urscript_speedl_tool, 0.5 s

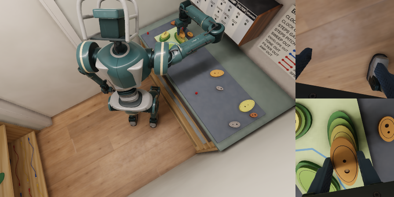R 189 874 910, 0 100 0, 92 0 40, 41. L -541 1433 670, -1 100 0, 100 1 -9, 110. Base. Camera 1773, -8 92 38, 100 8 0

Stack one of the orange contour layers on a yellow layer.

speedl(in_tool([0.000, 0.000, 0.022, 0.00, 0.00, 0.00]), a=5) # right
rq_move(185) # right
speedl(in_tool([0.000, 0.000, 0.000, 0.00, 0.00, 0.00]), a=5) # left
rq_move(0) # left
set_base([0.000, 0.000, 0.000])
